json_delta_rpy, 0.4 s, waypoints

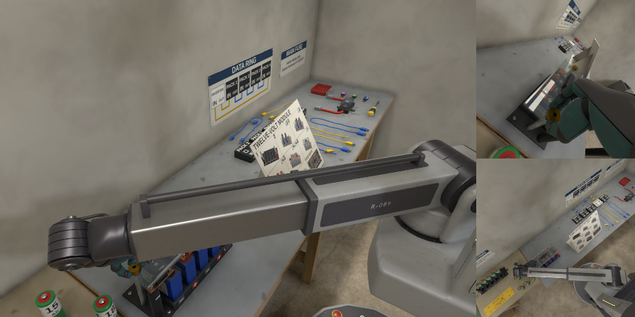R 589 470 153, 1 -1 -100, 9 -100 1, 21, tips 14 28 122, 24 63 122, 7 65 123, -7 29 64, -17 31 57. Base. Camera 128 723 762, 46 -69 -55, -83 -55 0

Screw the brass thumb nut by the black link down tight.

{"arm": {"position": {"x": -0.2, "y": -0.9, "z": 0.5}, "rotation": {"roll": 0.0, "pitch": 0.6, "yaw": 7.1}, "grip": 0.25, "thumb": {"thumb_x": 0.0, "thumb_y": -1.0, "thumb_z": 0.0}, "index": {"index_x": 0.1, "index_y": 0.9, "index_z": -0.1}, "middle": {"middle_x": -0.1, "middle_y": 0.9, "middle_z": 0.0}, "ring": {"ring_x": 0.1, "ring_y": 0.0, "ring_z": -0.8}, "little": {"little_x": 1.3, "little_y": 0.1, "little_z": 0.2}}, "base": {"forward": 0.0, "left": 0.1, "turn_left": 0.0}}
